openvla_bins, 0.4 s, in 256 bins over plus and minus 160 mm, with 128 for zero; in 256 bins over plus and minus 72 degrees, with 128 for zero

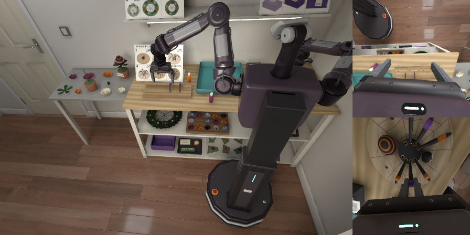R 831 -270 1403, 7 67 73, 27 70 -67, 13. L -80 -224 1180, 8 67 73, -97 -12 21, 110. Base. Camera 1031, -7 -67 -74

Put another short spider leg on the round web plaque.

129 132 130 128 128 128 0 128 128 128 128 128 128 255 128 128 128
